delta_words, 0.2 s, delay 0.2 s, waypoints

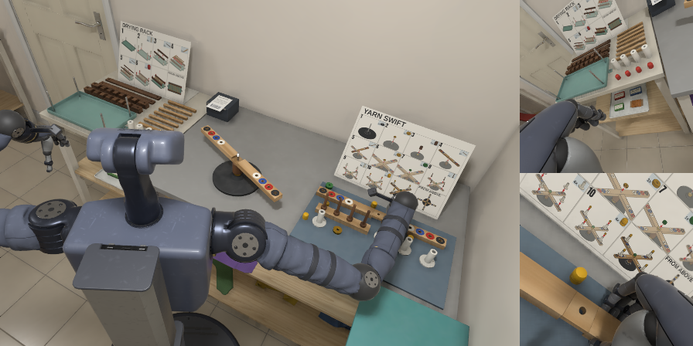R 535 983 814, 0 100 0, 48 0 88, 30, tips 15 23 124, 21 68 125, 4 68 125, -13 68 122, -28 65 110. L -581 766 831, 0 100 0, -1 0 -100, 96, tips 15 12 123, 21 -106 124, 4 -106 125, -13 -107 122, -28 -104 102. Base. Camera 1009, 5 69 72, 100 -7 0

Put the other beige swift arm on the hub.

R up 40 tipaway 1 close 14t504535487i500479494m500491497r500495499l500500500 L left 1 near 1
